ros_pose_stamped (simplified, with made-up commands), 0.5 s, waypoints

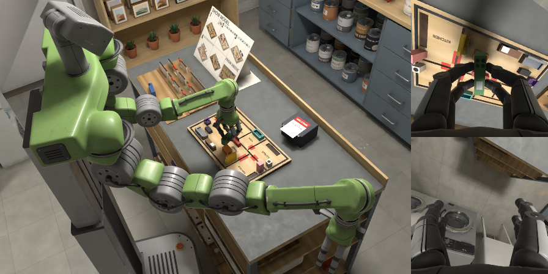R 623 -466 298, 0 0 -100, 76 64 0, 126, tips 18 -74 147, 18 74 147, -18 74 147, -18 -74 147. L 474 203 125, -1 1 -100, -61 79 1, 15, tips 18 16 146, 18 -15 146, -18 -15 146, -18 15 146. Base. Camera 244 -926 1353, 8 68 -73, 97 -21 -10
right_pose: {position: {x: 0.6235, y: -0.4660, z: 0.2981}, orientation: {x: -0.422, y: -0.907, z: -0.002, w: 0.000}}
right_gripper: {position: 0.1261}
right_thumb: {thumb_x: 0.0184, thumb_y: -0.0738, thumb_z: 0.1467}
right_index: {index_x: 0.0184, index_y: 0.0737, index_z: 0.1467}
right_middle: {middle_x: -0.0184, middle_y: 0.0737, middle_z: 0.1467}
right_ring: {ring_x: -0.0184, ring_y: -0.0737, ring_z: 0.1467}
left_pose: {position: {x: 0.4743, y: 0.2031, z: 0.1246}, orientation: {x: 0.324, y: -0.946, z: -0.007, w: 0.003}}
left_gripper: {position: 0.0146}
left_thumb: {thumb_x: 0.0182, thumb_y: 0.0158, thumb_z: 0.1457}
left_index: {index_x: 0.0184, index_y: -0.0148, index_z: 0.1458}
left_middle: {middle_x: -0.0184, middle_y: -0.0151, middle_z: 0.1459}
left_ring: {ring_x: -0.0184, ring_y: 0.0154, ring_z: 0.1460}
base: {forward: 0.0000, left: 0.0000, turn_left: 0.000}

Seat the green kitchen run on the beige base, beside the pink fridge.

right_pose: {position: {x: 0.6237, y: -0.4665, z: 0.2978}, orientation: {x: -0.422, y: -0.907, z: -0.002, w: 0.001}}
left_pose: {position: {x: 0.5037, y: 0.0521, z: 0.0978}, orientation: {x: 0.186, y: -0.982, z: 0.000, w: 0.004}}
left_gripper: {position: 0.0002}
left_thumb: {thumb_x: 0.0182, thumb_y: 0.0037, thumb_z: 0.1413}
left_index: {index_x: 0.0184, index_y: 0.0022, index_z: 0.1387}
left_middle: {middle_x: -0.0184, middle_y: 0.0030, middle_z: 0.1376}
left_ring: {ring_x: -0.0184, ring_y: -0.0029, ring_z: 0.1376}
base: {forward: 0.0000, left: -0.0001, turn_left: 0.000}
